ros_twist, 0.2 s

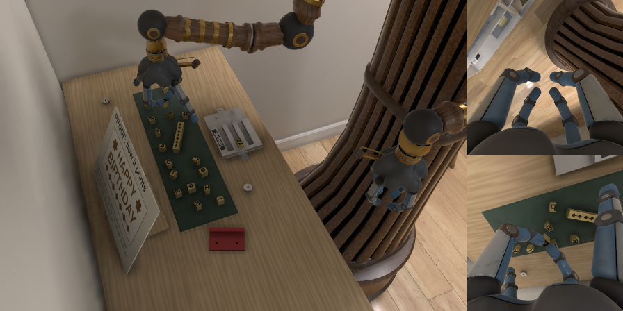R 605 -351 890, 1 0 -100, 90 44 1, 11, tips 0 -15 163, 129 0 171, 0 16 164, -130 0 170. L 177 240 874, 0 0 -100, -1 -100 0, 34, tips 0 27 179, 27 0 179, 0 -27 178, -27 0 179. Base. Camera 826 639 1844, -27 -57 -78, -91 42 0

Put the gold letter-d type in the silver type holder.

right_twist: {linear: {x: -0.132, y: 0.161, z: 0.006}, angular: {x: -0.02, y: 0.01, z: 2.09}}
right_gripper: {position: 0.000}
right_thumb: {thumb_x: 0.000, thumb_y: 0.000, thumb_z: 0.000}
right_index: {index_x: 0.005, index_y: 0.000, index_z: -0.002}
right_middle: {middle_x: 0.000, middle_y: 0.000, middle_z: 0.000}
right_ring: {ring_x: 0.007, ring_y: 0.000, ring_z: 0.002}
left_twist: {linear: {x: -0.002, y: 0.001, z: 0.000}, angular: {x: 0.00, y: 0.00, z: 0.00}}
left_gripper: {position: 0.034}
left_thumb: {thumb_x: 0.000, thumb_y: 0.000, thumb_z: 0.000}
left_index: {index_x: 0.000, index_y: 0.000, index_z: 0.000}
left_middle: {middle_x: 0.000, middle_y: 0.000, middle_z: 0.000}
left_ring: {ring_x: 0.000, ring_y: 0.000, ring_z: 0.000}
cmd_vel: {linear: {x: 0.000, y: 0.000}, angular: {z: 0.00}}
